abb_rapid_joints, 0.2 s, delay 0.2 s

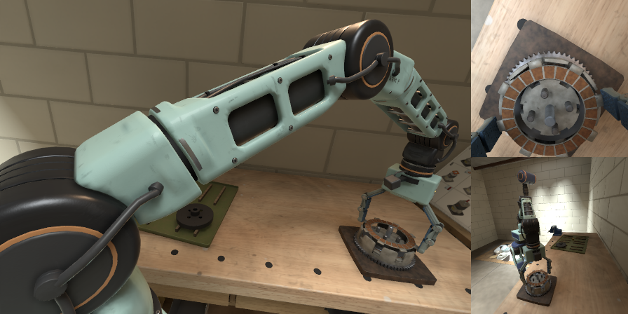R joints 19 60 -9 53 9 67 -14, 640 -265 953, 0 0 -100, 23 97 0, 129. Torso joints 418. Base. Camera -5 -192 1320, 76 53 -36, 60 -80 8
MoveAbsJ [19.5,60.4,-9.1,53.4,8.8,66.6,-14.1], vmax, fine, tool0;
g_MoveTo 129.0;
Set_torso [417.5];
Set_base [0.0,0.0,0.0];

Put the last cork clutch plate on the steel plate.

MoveAbsJ [19.5,61.4,-9.0,53.6,8.8,65.5,-14.2], vmax, fine, tool0;
g_MoveTo 120.6;
Set_base [0.1,0.0,0.0];
